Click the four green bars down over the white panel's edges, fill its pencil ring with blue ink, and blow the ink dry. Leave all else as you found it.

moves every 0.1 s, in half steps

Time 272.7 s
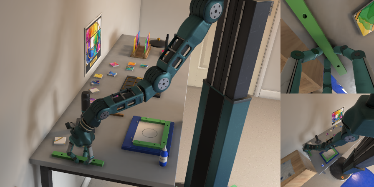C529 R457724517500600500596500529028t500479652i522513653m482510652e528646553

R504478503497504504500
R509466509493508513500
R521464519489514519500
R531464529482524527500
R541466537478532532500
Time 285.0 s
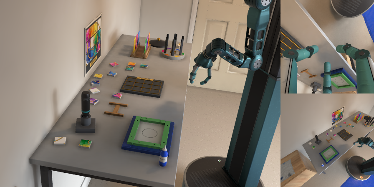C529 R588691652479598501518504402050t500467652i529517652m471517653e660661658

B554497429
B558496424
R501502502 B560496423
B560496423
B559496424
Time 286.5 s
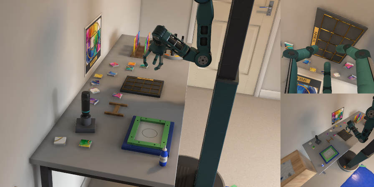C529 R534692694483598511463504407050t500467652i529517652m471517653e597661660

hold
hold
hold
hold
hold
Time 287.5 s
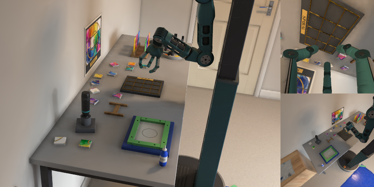C529 R524692681468594505471495404050t500467652i529517652m471517653e599661662

R454502402484488526500
R461504397482488523500
R467504396481488521500
R472502393482490518500
R480504391481492516500
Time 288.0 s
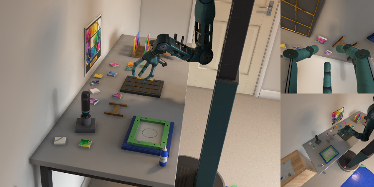C529 R514692653449585487484476404050t500467652i529517652m471517653e597661668

R491504390479492515500
R502506389478492514500
R512506388477494512500
R520508391476494510500
R526508392475494508500
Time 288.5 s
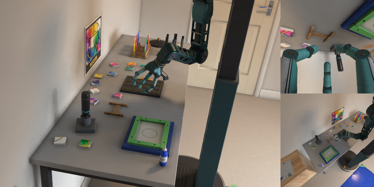C529 R515694623440574469494457410050t500467652i529517652m471517653e591662671

R529510393472494507500
R531510394471494506500
R535510392470496502500
R533510393469496500500
R533510393468496499500
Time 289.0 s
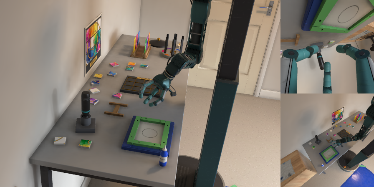C529 R523696593438560449499435424050t500467652i529517652m471517653e585662668

R533510393467498497500
R533512393465498493500
R530512392465500489500
R531512394466500486500
R534512395466502482500
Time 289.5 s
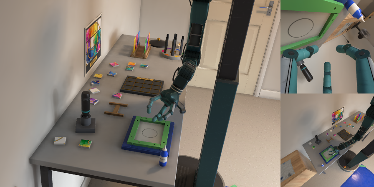C529 R532699563442545432494414449050t500467652i529517652m471517653e581662657

R538516399464504474500
R546520405462506465500
R552522413461508459500
R554524425465510453500
R551526442471510452500
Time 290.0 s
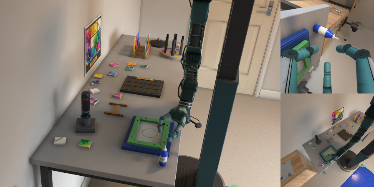C529 R546704538449538422461410481050t500467652i529517652m471517653e580661644

R542522458480508456500
R529518474486506464500
R513508486493502481500
R503502496497500495500
R498500501499500498500
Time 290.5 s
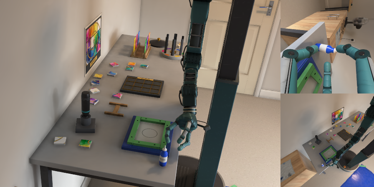C529 R553708531455541420439421494050t500467652i529517652m471517653e579660640

hold
hold
Rt500503502i498499501m497502500
Rt500503501m496503500
Rt500503501i498499501
Rt500503501i498499501m495503500
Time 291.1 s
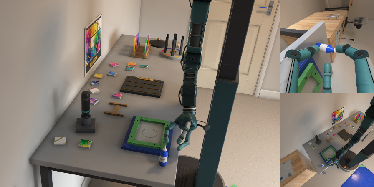C529 R552708532455541420439421494050t500470653i527516653m468519653e579660641

Rt500503501i497499501m495503500
Rt500504501
Rt500505500i497499501m495503500
Rt500506499i497498500m495503500
Rt500507499i496498500
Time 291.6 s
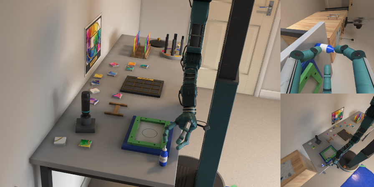C529 R552708532455541420439421494048t500476654i524514655m461522653e579660641

Rt500507499i496498500m496503500
Rt500506499i496498500m496502500
Ri496497499m496502499
R499502498i493496498
R495508491
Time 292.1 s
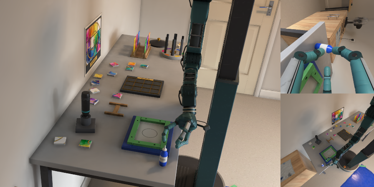C529 R552708532455541420439421494042t500484653i518510654m456525652e579660640

R488516481
R480526470
R476530463
R477526464
R482520469500498500500
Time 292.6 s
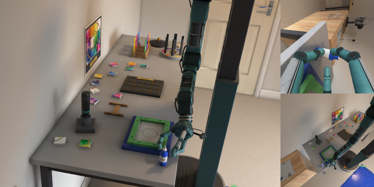C529 R547715524455540420439421494040t500484653i514508653m455526652e576656630

R484514472
R485508476
R487504484
R489502492
R492500497
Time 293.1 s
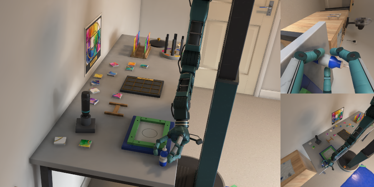C529 R544717518456540420439421494040t500484653i514508653m455526652e573651621

hold
hold
hold
Rm507496501
Rm506497502
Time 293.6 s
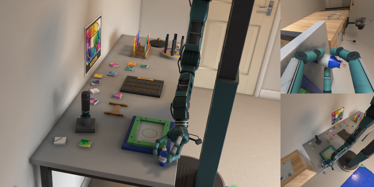C529 R543717518456540420439421494038t500484653i514508653m458524653e572651621

Rm506497502
Rm507496501
Rm508495500
Rm508495500
Rm508495500
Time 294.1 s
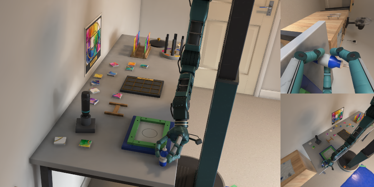C529 R543717518456540420439421494030t500484653i514508653m468519654e572651621

Rm508495499
Rm509495499
Rt500500499m508495498
Rt500501498
Rt500502498i499499499
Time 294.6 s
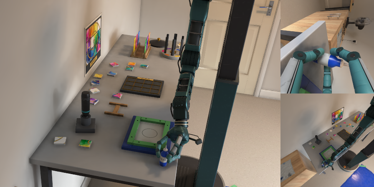C529 R543717518456540420439421494029t500483652i514508653m471517654e572651621

Ri498499499
R498496501t500504499
R499490503
R498476505499502498500
R497466508498504492500
